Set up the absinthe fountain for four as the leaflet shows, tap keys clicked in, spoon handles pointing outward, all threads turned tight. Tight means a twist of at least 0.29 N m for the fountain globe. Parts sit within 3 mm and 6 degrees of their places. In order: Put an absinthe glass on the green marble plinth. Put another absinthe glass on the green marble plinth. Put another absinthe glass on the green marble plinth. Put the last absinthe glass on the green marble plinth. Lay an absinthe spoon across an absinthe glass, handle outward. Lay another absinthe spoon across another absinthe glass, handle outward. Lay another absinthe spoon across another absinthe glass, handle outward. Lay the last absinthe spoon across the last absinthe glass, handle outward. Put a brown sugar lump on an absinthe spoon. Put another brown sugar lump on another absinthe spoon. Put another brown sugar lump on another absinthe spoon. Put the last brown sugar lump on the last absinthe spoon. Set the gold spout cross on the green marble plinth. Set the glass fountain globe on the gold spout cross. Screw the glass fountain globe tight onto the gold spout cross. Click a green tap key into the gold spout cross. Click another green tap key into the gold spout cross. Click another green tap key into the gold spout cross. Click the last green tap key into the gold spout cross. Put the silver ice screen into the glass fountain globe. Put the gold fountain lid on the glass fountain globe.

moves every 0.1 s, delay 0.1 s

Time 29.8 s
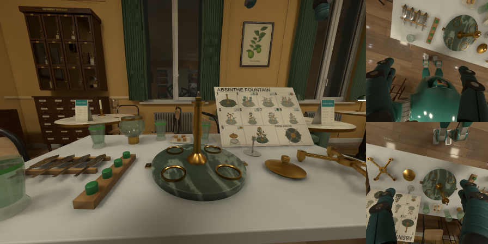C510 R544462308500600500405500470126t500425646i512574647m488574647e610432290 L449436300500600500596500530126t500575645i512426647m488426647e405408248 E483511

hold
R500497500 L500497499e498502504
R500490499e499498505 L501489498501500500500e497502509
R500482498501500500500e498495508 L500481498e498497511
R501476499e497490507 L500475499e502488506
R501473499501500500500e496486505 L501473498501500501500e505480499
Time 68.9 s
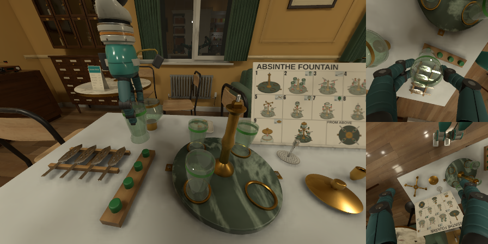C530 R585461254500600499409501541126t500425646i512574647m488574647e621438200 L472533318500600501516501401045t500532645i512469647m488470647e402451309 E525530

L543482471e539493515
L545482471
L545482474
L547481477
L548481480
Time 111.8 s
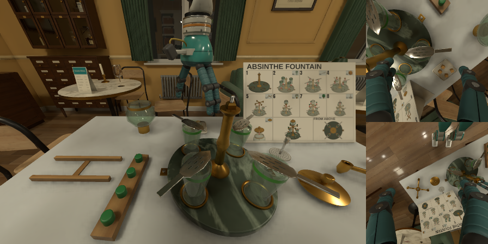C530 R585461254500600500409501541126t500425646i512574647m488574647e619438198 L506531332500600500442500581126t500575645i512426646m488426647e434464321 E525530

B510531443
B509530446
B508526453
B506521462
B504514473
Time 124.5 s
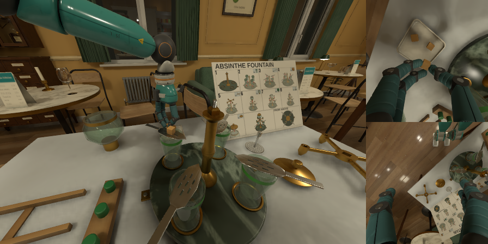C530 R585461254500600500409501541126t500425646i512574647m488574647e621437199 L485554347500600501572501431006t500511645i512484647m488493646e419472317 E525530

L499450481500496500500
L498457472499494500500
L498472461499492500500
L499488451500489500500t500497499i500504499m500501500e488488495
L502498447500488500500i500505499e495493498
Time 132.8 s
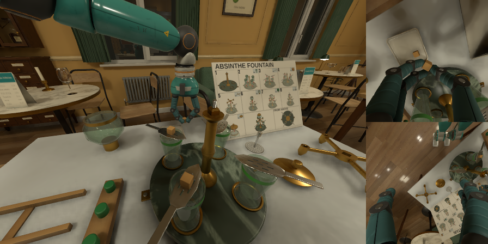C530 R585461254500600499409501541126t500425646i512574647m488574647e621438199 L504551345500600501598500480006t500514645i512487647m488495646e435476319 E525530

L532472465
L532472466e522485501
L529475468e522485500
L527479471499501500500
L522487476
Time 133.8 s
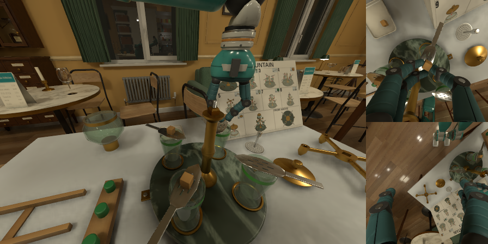C530 R585461254500600499409501541126t500425646i512574647m488574647e621437199 L525538321500600500598500478006t500514645i512487647m488496646e451469318 E525530

hold
hold
hold
L500505501500496500500
L500509502500493501500
L500510501500495501500
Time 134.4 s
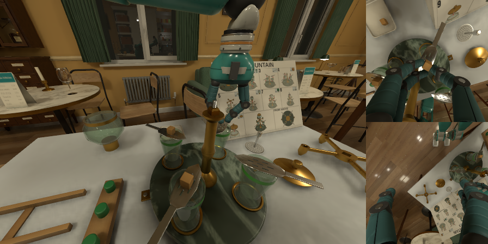C530 R585461254500600499409501541126t500425646i512574647m488574647e621438199 L525540322499600500599501484006t500514645i512487647m488496646e451470318 E525530

L501507500
hold
L500501500
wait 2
Lt500498499i500505498
L500501500t500499500i500502500
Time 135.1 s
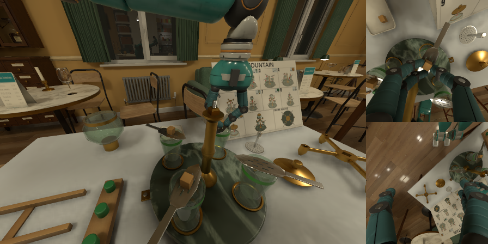C530 R585461254500600499409501541126t500425646i512574647m488574647e621437199 L525542322499600500599501485006t500514645i512487647m488496646e452471318 E525530

L500500500t500501500i500499500m500499500
L500498500t500502500i500497500m500497500
L499492501500499500500t500503500i500496500m500496500
L497486503500498500500t500504500i500495500m500495500
L490488509500492500500t500512500i500490500m500482501
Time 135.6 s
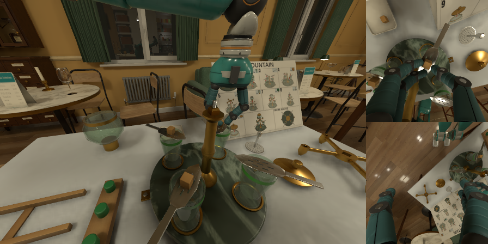C530 R585461254500600499409501541126t500425646i512574647m488574647e621437199 L524539322499600500599501486012t500517646i512483648m488493646e451470318 E525530

L481494517500486500500t500509500i500491499m500483501
L473504525500480500500t500506500i500494499
L468511531500476499500m500493500
L465515533500475500500
L466517532500475500500
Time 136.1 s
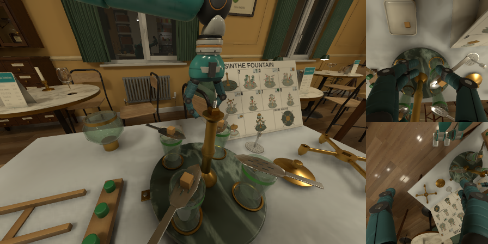C530 R585461254500600499409501541126t500425646i512574647m488574647e621438199 L510541336499600500597500524033t500526646i512475647m488476647e438470319 E525530

L468521530500476500500
L469525529500477500500
L475529524501481500500
L481531518501486500500
L489529511500492500500
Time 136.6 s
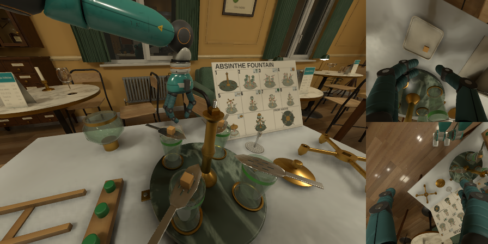C530 R585461254500600500409501541126t500425646i512574647m488574647e621437199 L495556350500600500581500559034t500526646i512475647m488475647e430477318 E525530

L495524505500496500500
L499517501
L500510500
L500504500
L500502500
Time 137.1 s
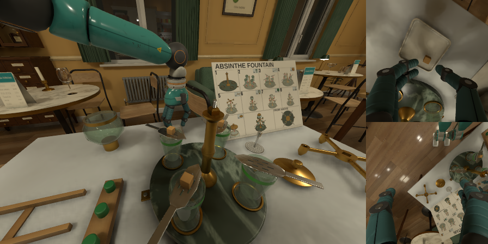C530 R585461254500600500409501541126t500425646i512574647m488574647e621437199 L493564351499600500579500562034t500526646i512475647m488475647e431482317 E525530

hold
hold
hold
L500508500t500494500i500505500m500505500
L500516500
L500516500i500505500m500505500
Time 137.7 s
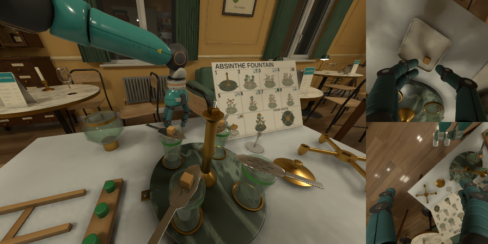C530 R585461254500600500409501541126t500425646i512574647m488574647e621438199 L493566352500600500579500562030t500524646i512477647m488477647e432484317 E525530

L500510501t500494500i500505500m500505500
L500505501t500495500i500505500m500505500
Lt500495500i500505500m500505500
Lt500494500i500505500m500505500
Lt500495500i500505500m500505500
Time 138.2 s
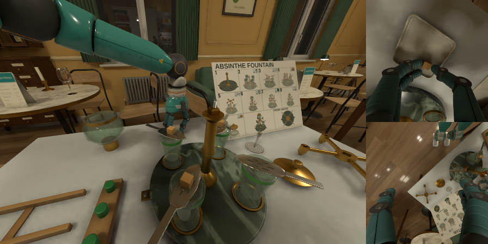C530 R585461254500600500409501541126t500425646i512574647m488574647e621437199 L493570352499600500579500562014t500516646i512484647m488484647e433485317 E525530

Lt500495500i500505500m500505500
Lt500500499i500500499m500505500
Li500500499m500505500
Lm500505500
Lm500505500
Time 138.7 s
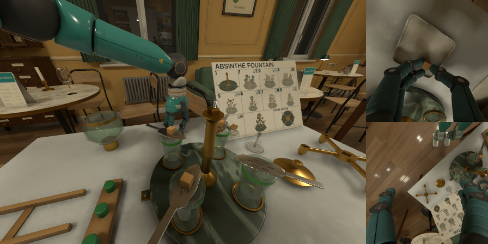C530 R585461254500600499409501541126t500425646i512574647m488574647e621437199 L493570352499600500579500562009t500514645i512485647m488491647e433485317 E525530

L500498500t500498499i500502499m500501499
L500491499t500495499i500504499m500502499
L501481499
L502468499
L504458496500499500500i500505499
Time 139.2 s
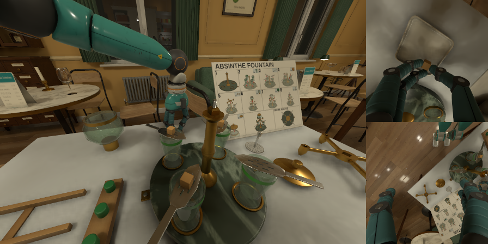C530 R585461254500600499409501541126t500425646i512574647m488574647e621437199 L494564351500600501579500562005t500512645i512485647m488494646e431481318 E525530

L510453491500497500500
L516454486500494500500i500506498
L524460478499492500500m500501500e511478503
L531470472499490500500
L535478467500488500500
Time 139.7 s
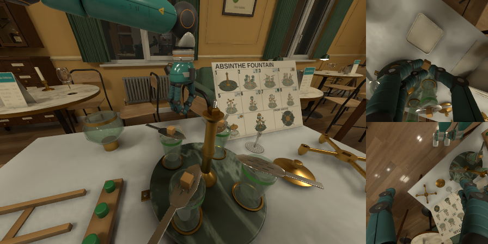C530 R585461254500600499409501541126t500425646i512574647m488574647e621438199 L502541344500600500572500569005t500512645i512485647m488495646e434469319 E525530

L535481464500487500500
L533483462500486500500
L531483460500486500500
L529483458499486500500
L527483456499486500500
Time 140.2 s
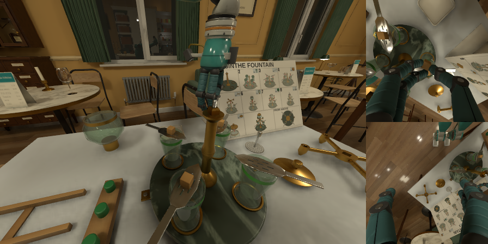C530 R585461254500600499409501541126t500425646i512574647m488574647e621437199 L521531323500600501552499585005t500512645i512485647m488496646e448465319 E525530

L524483454500487500500
L521484454500487500500
L519487455499487500500
L516493458499488500500
L512510466500490500500
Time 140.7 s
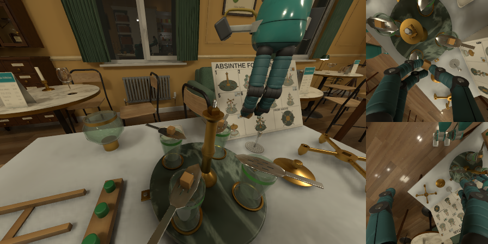C530 R585461254500600499409501541126t500425646i512574647m488574647e621437199 L533522298500600500530500595005t500512645i512485647m488496646e462461316 E525530

L509525476500493500500
L505531487
L502528495
L500520499500499500500
L500512500
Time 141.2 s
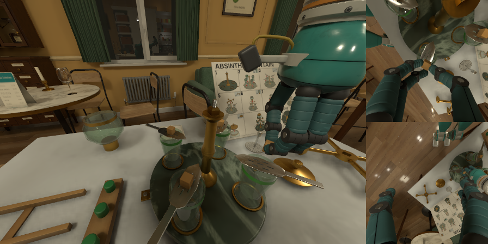C530 R585461254500600499409501541126t500425646i512574647m488574647e621437199 L536535289499600500522500598005t500512645i512485647m488496646e467469314 E525530

L500506500
hold
hold
hold
hold
L500504502499498499500
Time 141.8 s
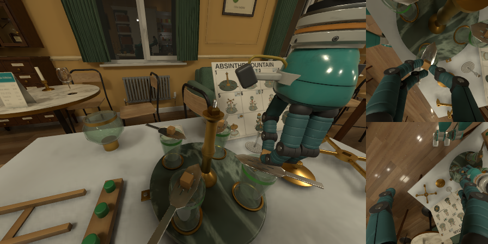C530 R585461254500600500409501541126t500425646i512574647m488574647e621437199 L536537289499600501521500598005t500512645i512485647m488496646e467470314 E525530

L500508503499495499500
L500509503
L500506501
L500503500
hold
